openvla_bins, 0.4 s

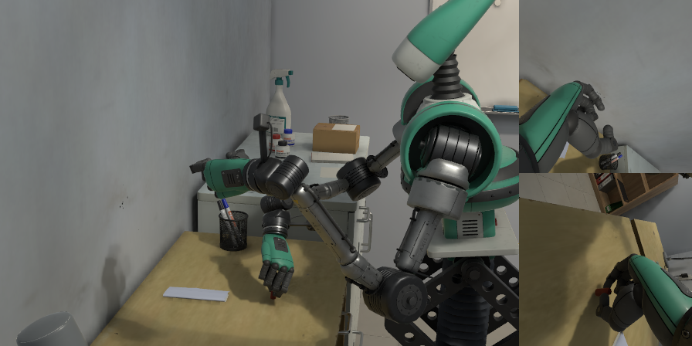R 27 284 1714, -32 94 14, 34 26 -91, 1, tips 17 34 107, 19 56 108, 6 44 69, -10 40 61, -21 39 55. L -81 -29 1457, -13 -26 96, 96 -26 6, 16, tips 17 -25 106, 17 -69 107, 6 -43 74, -10 -40 66, -21 -39 60. Camera 753, 1 -96 -27

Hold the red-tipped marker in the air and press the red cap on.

124 96 129 123 135 131 0 128 128 128 128 128 128 128 128 125 128 129 126 127 128 126 128 128 128 128 128 128 42 128 128 128 128 128 128 128 128 128 128 128 128 128 128 128
